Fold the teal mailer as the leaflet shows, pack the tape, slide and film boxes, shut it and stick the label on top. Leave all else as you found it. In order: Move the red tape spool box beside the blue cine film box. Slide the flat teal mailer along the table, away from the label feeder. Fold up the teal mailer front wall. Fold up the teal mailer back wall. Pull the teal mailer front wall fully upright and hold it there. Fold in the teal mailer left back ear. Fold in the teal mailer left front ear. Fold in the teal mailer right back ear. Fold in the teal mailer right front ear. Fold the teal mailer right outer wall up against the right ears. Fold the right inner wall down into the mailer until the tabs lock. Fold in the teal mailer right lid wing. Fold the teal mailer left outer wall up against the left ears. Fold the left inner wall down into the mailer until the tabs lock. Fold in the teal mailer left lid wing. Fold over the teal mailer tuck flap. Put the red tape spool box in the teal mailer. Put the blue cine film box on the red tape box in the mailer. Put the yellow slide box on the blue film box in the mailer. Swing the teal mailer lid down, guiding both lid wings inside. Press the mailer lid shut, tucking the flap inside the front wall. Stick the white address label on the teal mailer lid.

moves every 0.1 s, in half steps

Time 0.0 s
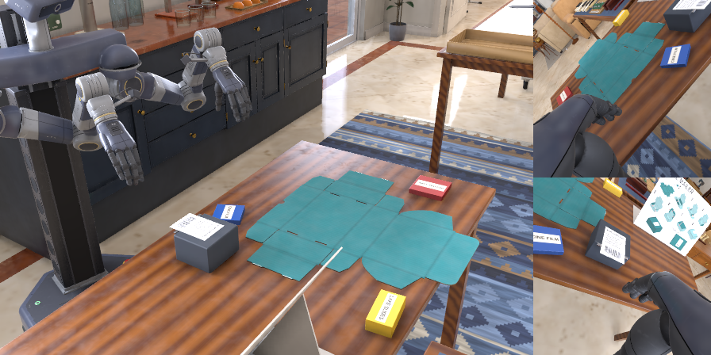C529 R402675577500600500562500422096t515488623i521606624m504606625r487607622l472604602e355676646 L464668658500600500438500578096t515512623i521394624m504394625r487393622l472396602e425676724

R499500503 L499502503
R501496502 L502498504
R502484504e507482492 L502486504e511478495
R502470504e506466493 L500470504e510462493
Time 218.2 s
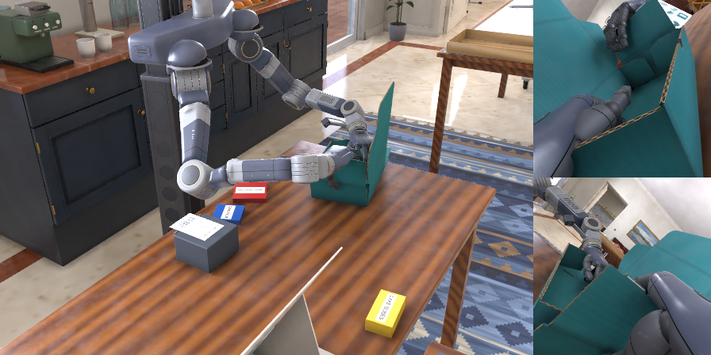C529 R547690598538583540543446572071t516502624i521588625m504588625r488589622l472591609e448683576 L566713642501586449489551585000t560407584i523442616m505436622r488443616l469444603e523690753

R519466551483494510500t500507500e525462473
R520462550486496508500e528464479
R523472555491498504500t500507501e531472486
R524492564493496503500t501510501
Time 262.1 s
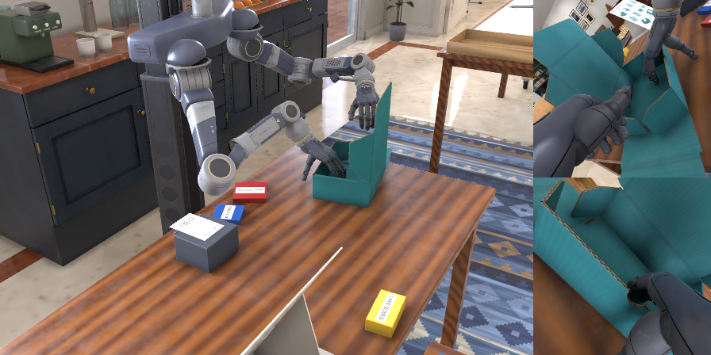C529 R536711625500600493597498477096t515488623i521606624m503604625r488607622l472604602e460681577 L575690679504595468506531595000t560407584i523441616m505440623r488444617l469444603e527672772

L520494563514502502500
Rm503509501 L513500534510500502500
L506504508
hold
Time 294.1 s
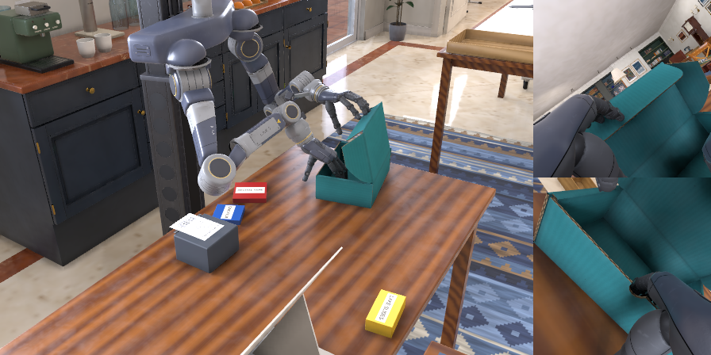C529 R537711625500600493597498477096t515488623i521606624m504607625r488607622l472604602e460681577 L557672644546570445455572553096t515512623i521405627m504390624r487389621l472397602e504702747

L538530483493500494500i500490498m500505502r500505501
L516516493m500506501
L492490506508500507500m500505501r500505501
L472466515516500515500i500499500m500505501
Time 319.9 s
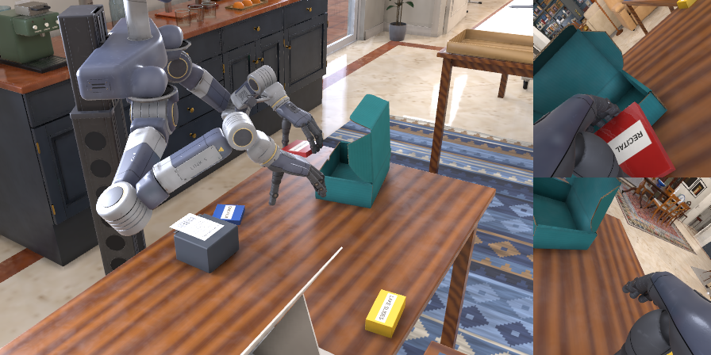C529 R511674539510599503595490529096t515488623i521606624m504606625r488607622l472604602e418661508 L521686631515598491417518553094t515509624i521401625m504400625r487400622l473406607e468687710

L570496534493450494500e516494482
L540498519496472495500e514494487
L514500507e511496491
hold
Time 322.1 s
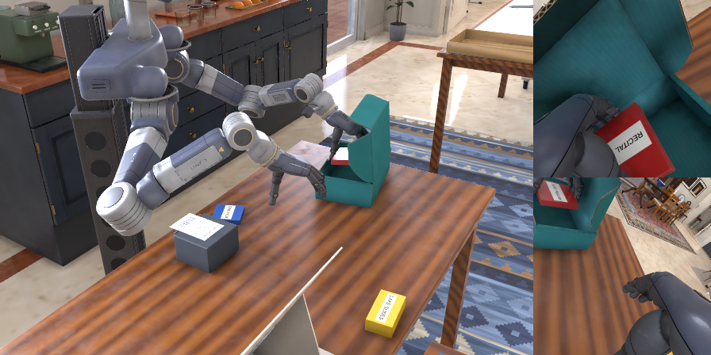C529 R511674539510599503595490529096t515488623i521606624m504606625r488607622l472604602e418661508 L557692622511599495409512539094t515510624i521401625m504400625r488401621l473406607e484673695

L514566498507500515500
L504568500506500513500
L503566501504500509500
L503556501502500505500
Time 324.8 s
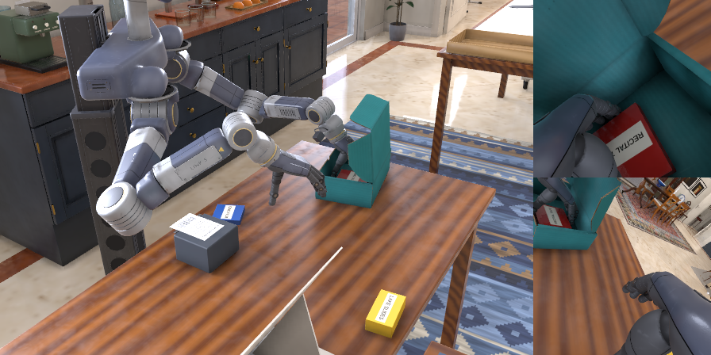C529 R511674539510599503595490529096t515488623i521606624m504606625r488607622l472604602e418661508 L559711621500600500408500539096t515515621i521394624m504390624r487391620l473397603e483676690

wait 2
Ll499498499
hold
Ll500499500
L502496504l500501500
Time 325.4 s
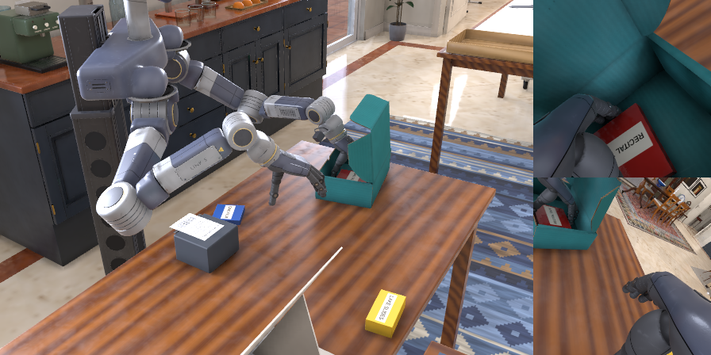C529 R511674539510599503595490529096t515488623i521606624m504606625r488607622l472604602e418661508 L559711621500600500408500539096t515515621i521395625m504391624r487390620l471392600e483676690

L502472504499500498500
L499446503497500493500
L497428503495500489500
L491424509493500485500
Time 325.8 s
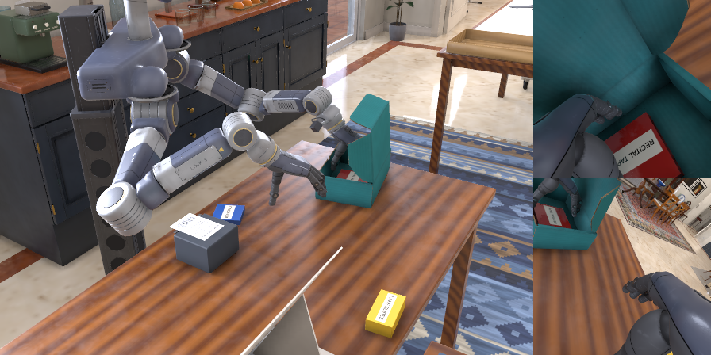C529 R511674539510599503595490529096t515488623i521606624m504606625r488607622l472604602e418661508 L558700622505600498408506539096t515515621i521396625m504391624r487390620l472394600e484674692

L461432520492500482500
L426450536492500482500e466534551
L401470547495500489500e455542551
L393482550496500495500e451542542
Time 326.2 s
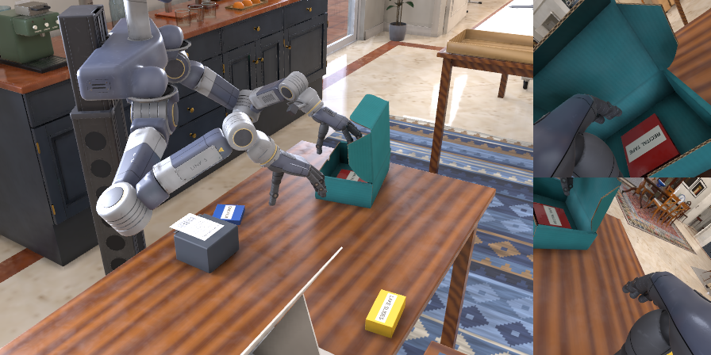C529 R511674539510599503595490529096t515488623i521606624m504606625r488607622l472604602e418661508 L544687628518598493410519539096t515515621i521396625m504391624r487390620l472394600e477681702

L404490546e457534531
L426496536500500500500
L461500520
hold
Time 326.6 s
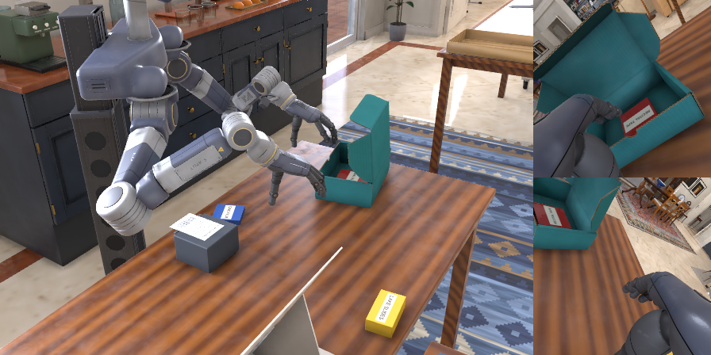C529 R511674539510599503595490529096t515488623i521606624m504606625r488607622l472604602e418661508 L528685635520598491410522538096t515515621i521396625m504391624r487390620l472394600e468688708

hold
hold
hold
Lt500500501i500497499
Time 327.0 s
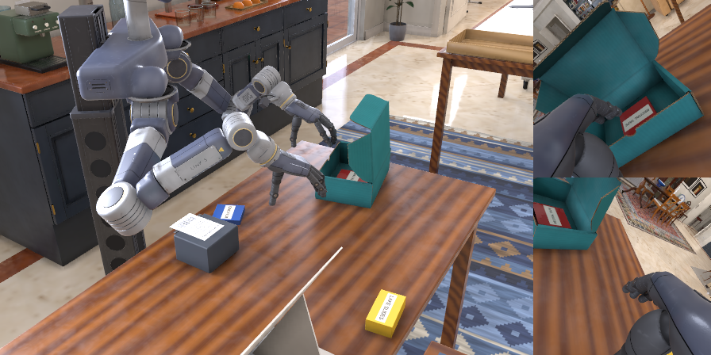C529 R511674539510599503595490529096t515488623i521606624m504606625r488607622l472604602e418661508 L528685635519598492410521538096t515515621i521395625m504391624r487390620l472394600e468687708

Lt500499501m500501500r501501500l500500501
Lt500497501i500499499m500502501r501502501l501502502
Lt500497501m500502501r500502501
Lm500502501r500502501l500502501
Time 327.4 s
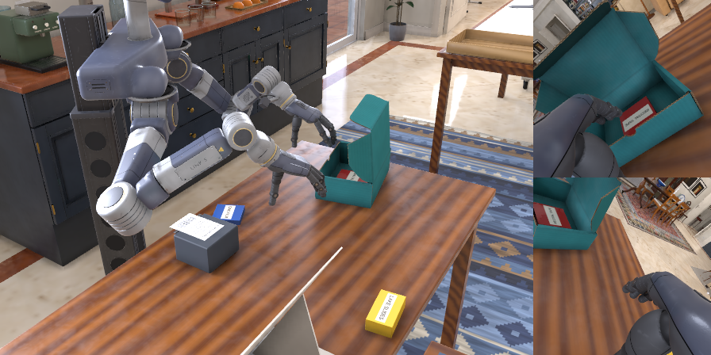C529 R511674539510599503595490529096t515488623i521606624m504606625r488607622l472604602e418661508 L528685635519598492410521538096t515513623i520397625m504393625r488392621l472395602e468687708

hold
hold
hold
hold
L477508484503514501500
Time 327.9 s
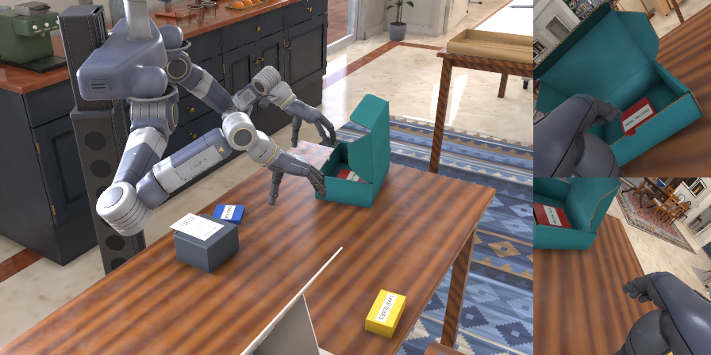C529 R511674539510599503595490529096t515488623i521606624m504606625r488607622l472604602e418661508 L528685635519598492410521538096t515512623i520398625m504394625r488393621l473399604e468687708

L451512461503530503500
L430516442506544504500
L416518431509552505500
L411518424509556505500e524488476
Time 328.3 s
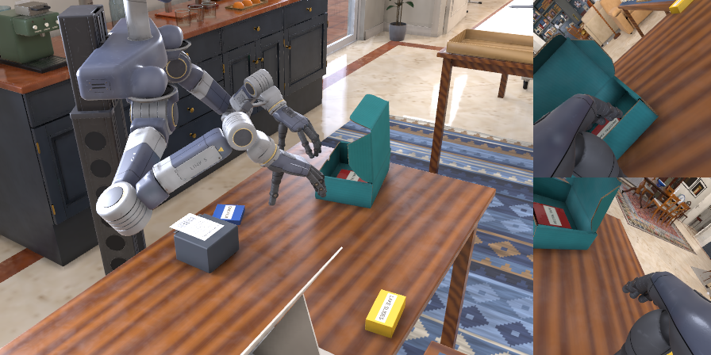C529 R511674539510599503595490529096t515488623i521606624m504606625r488607622l472604602e418661508 L516687625515598491422517560096t515512623i520398625m504394625r488393621l473399604e469688706

L408518423507556506500e530484469
L408520423507556506500e532484459
L407520421507556506500e534482449
L407518421507556506500
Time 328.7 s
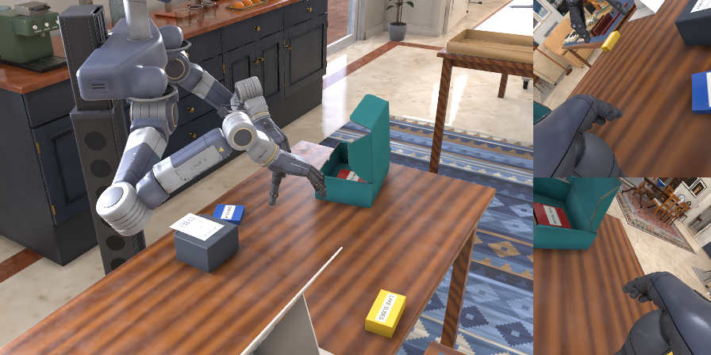C529 R511674539510599503595490529096t515488623i521606624m504606625r488607622l472604602e418661508 L493691605508599493458509590096t515512623i520398625m504394625r488393621l473399604e474685699

L405518422509556505500
L408518423509556505500
L412518428507554506500
L426516439505546506500
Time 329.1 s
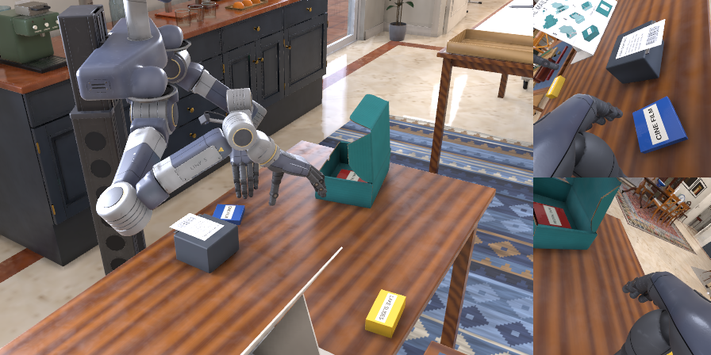C529 R511674539510599503595490529096t515488623i521606624m504606625r488607622l472604602e418661508 L472695588502600498499502600096t515512623i520398625m504394625r488393621l473399604e480681685

L444512453504534505500
L469506475502518504500
hold
L503502503498500501500
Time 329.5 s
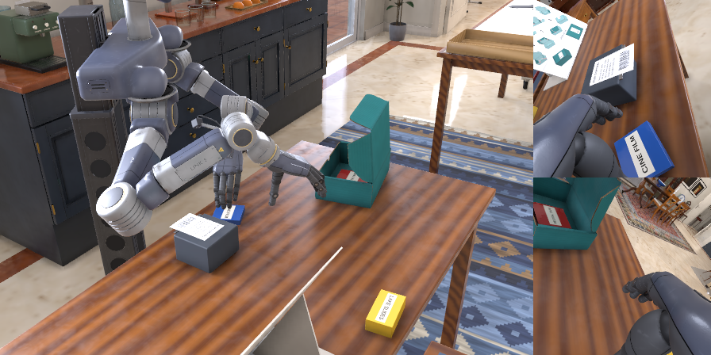C529 R511674539510599503595490529096t515488623i521606624m504606625r488607622l472604602e418661508 L464696581500600501515499599096t515512623i520398625m504394625r488393621l473399604e482679677

L503502503
hold
hold
hold
L503500503
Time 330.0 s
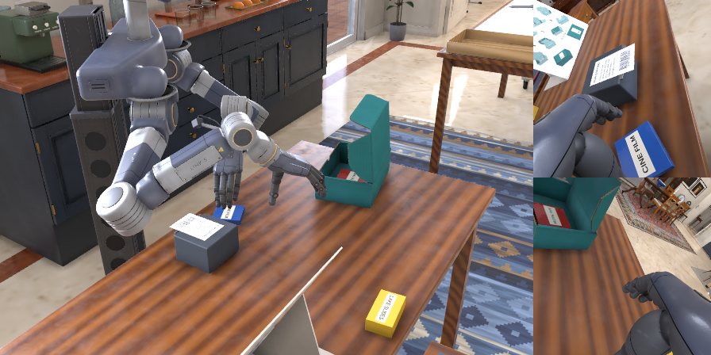C529 R511674539510599503595490529096t515488623i521606624m504606625r488607622l472604602e418661508 L464696581500600500515500599096t515512623i520398625m504394625r488393621l473399604e482679677

hold
hold
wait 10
L501506502
L501526497
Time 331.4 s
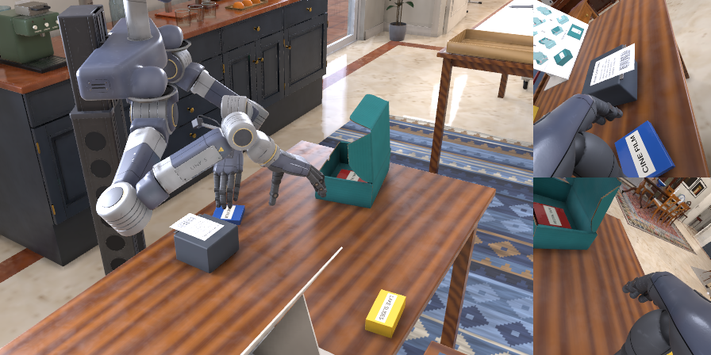C529 R511674539510599503595490529096t515488623i521606624m504606625r488607622l472604602e418661508 L464697581500600500515500599096t515512623i520398625m504394625r488393621l473399604e482679677

L502548495e492510493
L503558497
L503556501
L503546503
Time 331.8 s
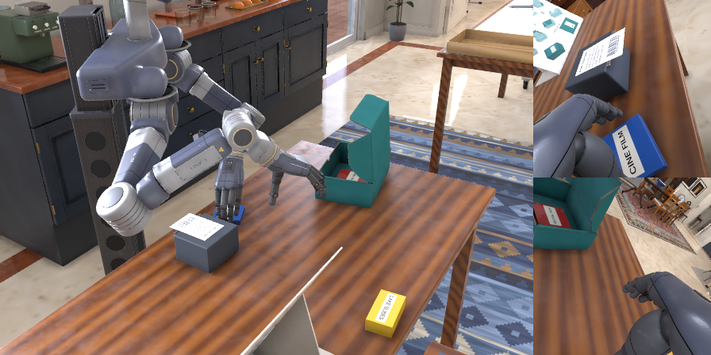C529 R511674539510599503595490529096t515488623i521606624m504606625r488607622l472604602e418661508 L464708580500600500515500599096t515512623i520398625m504394625r488393621l473399604e478683679

L503536503
L501520502
hold
hold
hold
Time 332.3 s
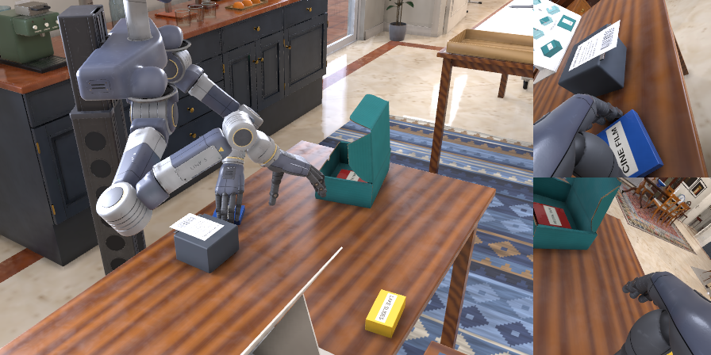C529 R511674539510599503595490529096t515488623i521606624m504606625r488607622l472604602e418661508 L464711580500600500515500599096t515512623i520398625m504394625r488393621l473399604e477685680

Lt500486502i501506500m500509500r500509500l500508504
Lt500483502i501510500m500513500r500512500l500511505
Lt500485501i500510500m500513501r500512500l500511504
L503504503t500490499i500509499m500513500r500512500l500505502
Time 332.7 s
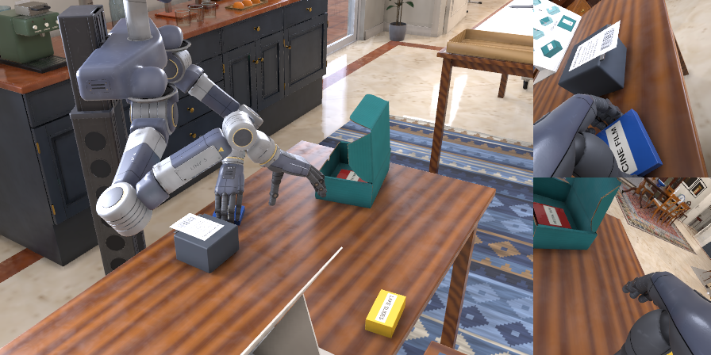C529 R511674539510599503595490529096t515488623i521606624m504606625r488607622l472604602e418661508 L464711580500600500515500599077t515498625i521406625m504405625r488406622l473411609e477685680

Lt500501500i500501500m500501500r500506500l500501500
Lt500494501i500502501r499500500l500498499
Lt500486501i500504501m500499500r499500500
Lt500483501i500506501r500501500
Li500507500m500501500
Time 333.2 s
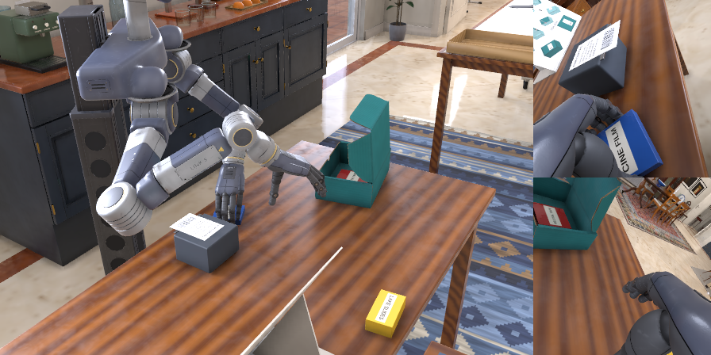C529 R511674539510599503595490529096t515488623i521606624m504606625r488607622l472604602e418661508 L464711580500600500515500599076t515497625i521407626m504407625r487407621l474413610e477685680

Lt500485500i500508501m500503501r501502500l499497499
Lt499486500
hold
hold
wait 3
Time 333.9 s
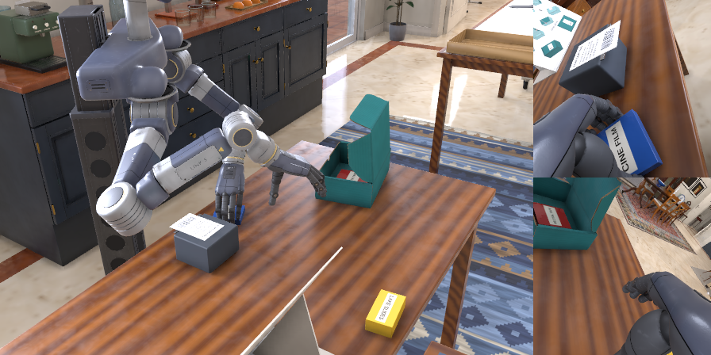C529 R511674539510599503595490529096t515488623i521606624m504606625r488607622l472604602e418661508 L464711580500600499515501599075t515496625i521407626m504407625r488407621l473412610e477685680

L501492502
L501470502
L501444502
L501428502
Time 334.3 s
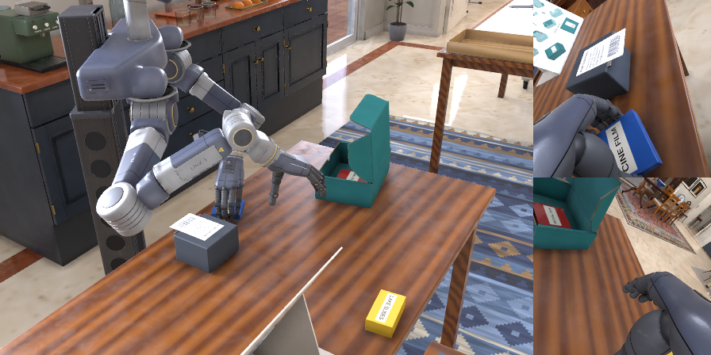C529 R511674539510599503595490529096t515488623i521606624m504606625r488607622l472604602e418661508 L464705580500600500515500599075t515496625i521407626m504406626r488407621l473412610e479683678

L501426502e531452466
L501434502
L503454503
L503480503
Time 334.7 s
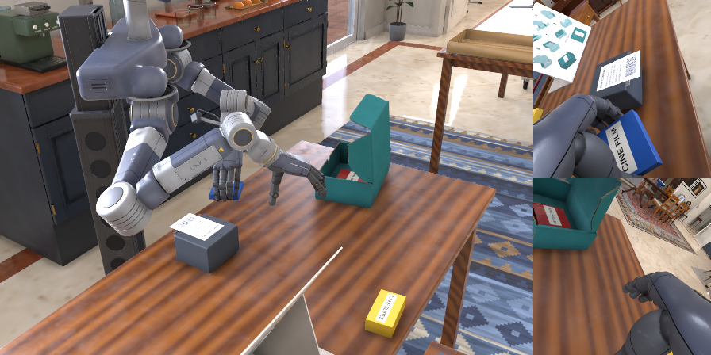C529 R511674539510599503595490529096t515488623i521606624m504606625r488607622l472604602e418661508 L464691580500600500515500599075t515496625i521407626m504406626r488407621l473412610e484675675

hold
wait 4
L502504504
hold
hold
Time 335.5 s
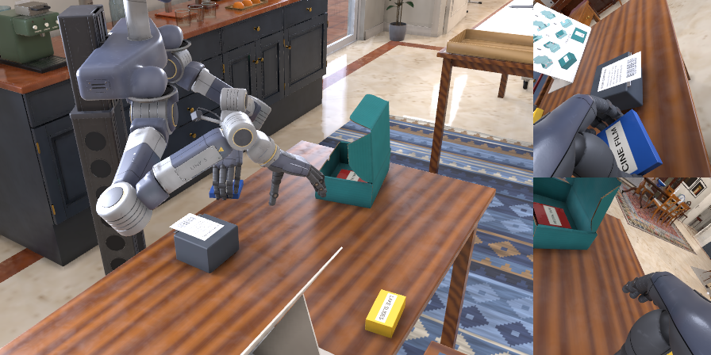C529 R511674539510599503595490529096t515488623i521606624m504606625r488607622l472604602e418661508 L464690580500600500515500599075t515496625i521407626m504406626r488407621l473411609e484675675

hold
L526500523497488499500
L554498546495472498500
L576496566494460496500
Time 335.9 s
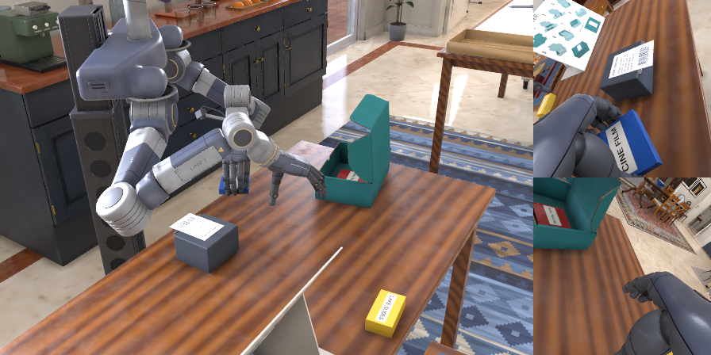C529 R511674539510599503595490529096t515488623i521606624m504606625r488607622l472604602e418661508 L471690586501600498501502600075t515496625i521407626m504406626r488407621l473411609e483677680

L588494579494454496500
L594494582492450497500e482516567
L597494583492448497500e480516562
L595496584491448495500e476516553
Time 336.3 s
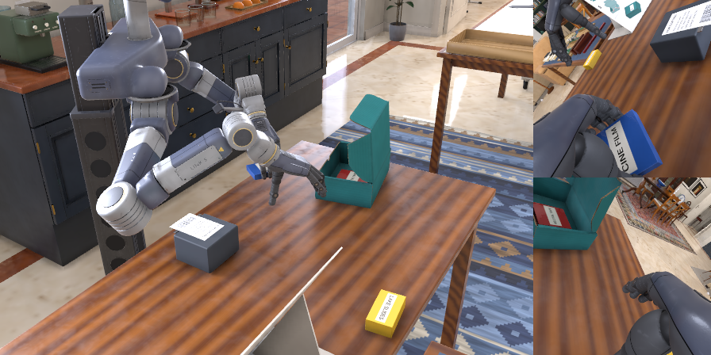C529 R511674539510599503595490529096t515488623i521606624m504606625r488607622l472604602e418661508 L492688604506600492464509593075t515496625i521407626m504406626r488407621l473411609e478682697

L595496584491448495500
L597494583494448496500
L597494583494448496500
L595494584491450495500
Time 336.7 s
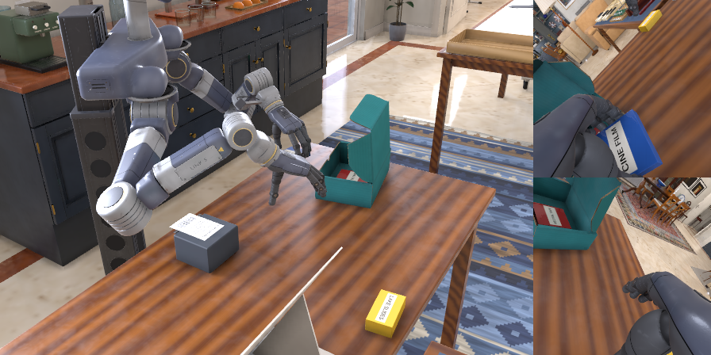C529 R511674539510599503595490529096t515488623i521606624m504606625r488607622l472604602e418661508 L510686619512599490435515575075t515496625i521407626m504406626r488407621l473411609e471686706

L591496580491452495500
L579496567494458496500e498496510
L561498552497468497500e505492506
L534500531499482498500t501486500m500503499
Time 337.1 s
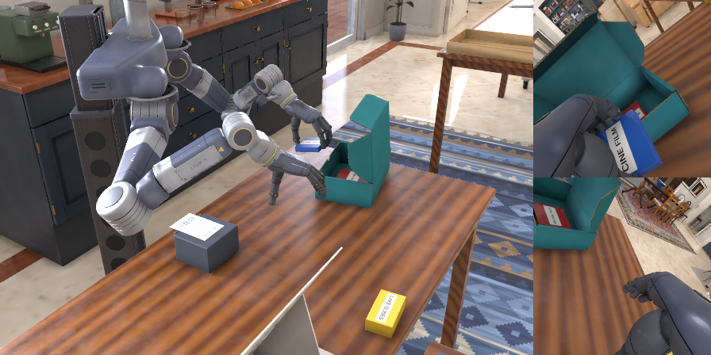C529 R511674539510599503595490529096t515488623i521606624m504606625r488607622l472604602e418661508 L527685634517598489416520550075t515496625i521407626m504406626r488407621l473411609e468687710

hold
hold
hold
L503504501500500500500
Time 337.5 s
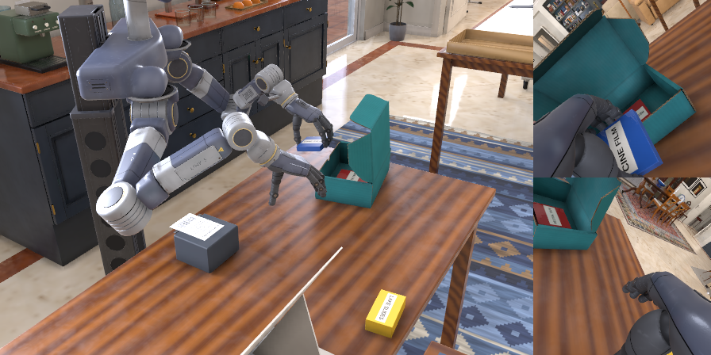C529 R511674539510599503595490529096t515488623i521606624m504606625r488607622l472604602e418661508 L528685635518598490415521548075t515496625i521407626m504407625r488407621l473411609e468687710

L508504499
L532506488
L562508476501500502500
L584510467
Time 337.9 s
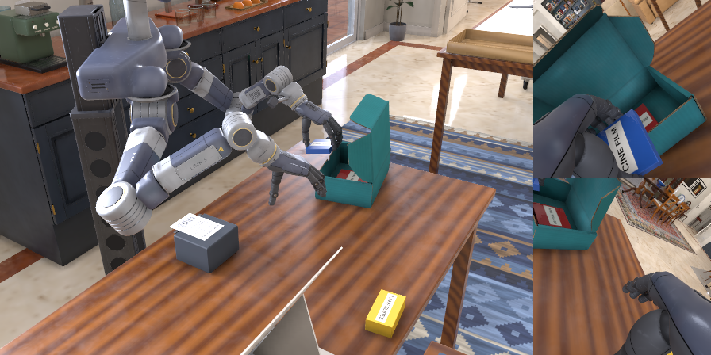C529 R511674539510599503595490529096t515488623i521606624m504606625r488607622l472604602e418661508 L534686632517598491415520548075t515496625i521407626m504407625r488407621l473411609e472684708

L596510461501500502500
L600512459502500504500
L594518460502500505500e551448448
L563540474505500511500
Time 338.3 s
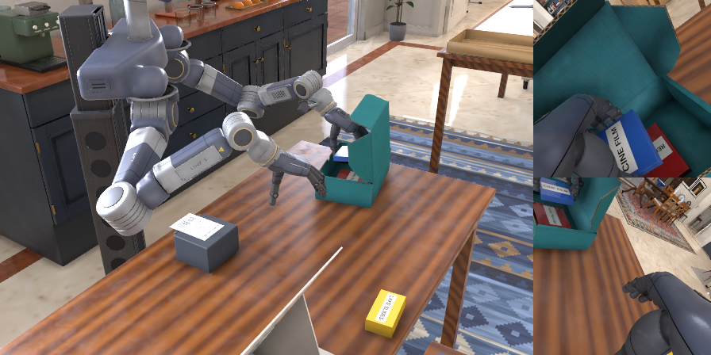C529 R511674539510599503595490529096t515488623i521606624m504606625r488607622l472604602e418661508 L556689622513599493414514549075t515496625i521407626m504406625r488407621l473411609e483675698

L531564490510498517500
L513574499510498517500
L506570499508500514500
L503556501504500509500
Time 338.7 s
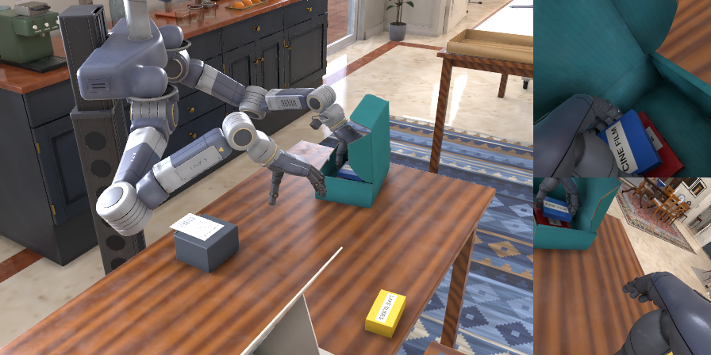C529 R511674539510599503595490529096t515488623i521606624m504606625r488607622l472604602e418661508 L558704622501600500413500549075t515496625i521407626m504407625r488407621l473411609e485673692

L503538501t499486500i500508500r501503501
L503520501
hold
Lr500501500
hold
Lt500490500i500506500m500502500
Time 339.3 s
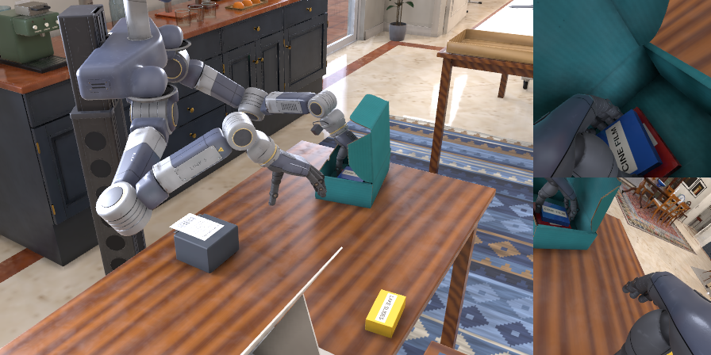C529 R511674539510599503595490529096t515488623i521606624m504606625r488607622l472604602e418661508 L558707622500600500412500548075t515497625i521407625m504406625r488407622l473411609e484674691

Lt500497500i500502500m500501500r500501500l500499500
Lt500501500i500499500m500499500r500499500
Lt500502500i500498500m500498500r500498500l500498499
Lt500503500i500497500m500496500r500496500l500497499
Lt500504500i500496500m500496500r500496500l500496499
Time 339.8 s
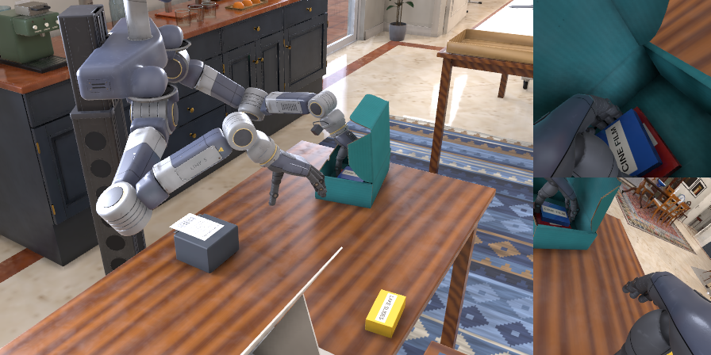C529 R511674539510599503595490529096t515488623i521606624m504606625r488607622l472604602e418661508 L558707622500600500412500548082t515500625i522404625m504403625r488403622l473408608e484674691

Lt500507500i500495500m500495500r500495500l499492496
Lt500508499
Lt500507499l499494497
Ll499495498
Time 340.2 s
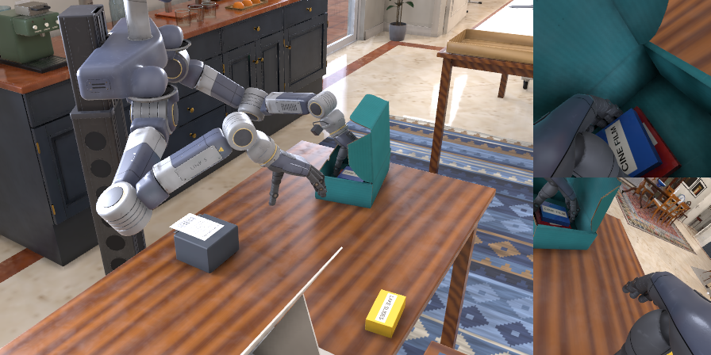C529 R511674539510599503595490529096t515488623i521606624m504606625r488607622l472604602e418661508 L558707622500600500412500548095t515509624i522399625m504399625r488400622l473404606e484674691

Lt500499500
hold
hold
hold
L501498502
